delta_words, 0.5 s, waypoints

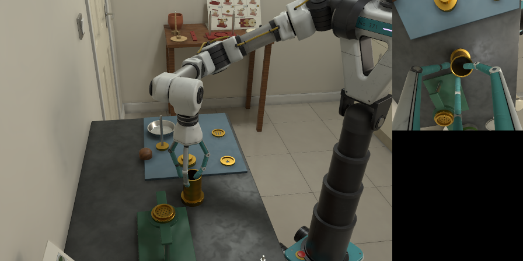R -20 735 893, 0 100 0, 80 0 -60, 38, tips 0 -28 200, 20 12 199, -22 13 200. Base. Camera 831, 0 53 85, 100 0 0

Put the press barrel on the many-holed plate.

R right 20 up 36 away 7 tipaway 0 open 33t500487499i516509501m485509500 B500500500
